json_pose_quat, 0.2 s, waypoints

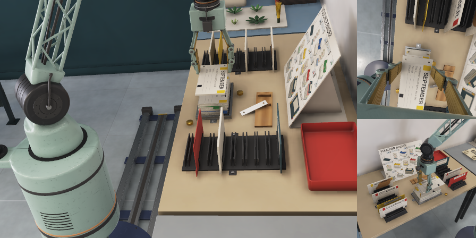R 407 -494 130, 1 0 -100, 0 -100 0, 104. Camera -1107 -678 942, 81 19 -56, 13 -98 -13
{"arm": {"position": [0.407, -0.494, 0.130], "rotation": [0.001, -1.000, -0.001, -0.003], "gripper": 0.104}}

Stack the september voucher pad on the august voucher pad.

{"arm": {"position": [0.425, -0.494, 0.130], "rotation": [0.000, -1.000, -0.005, 0.003], "gripper": 0.092}}
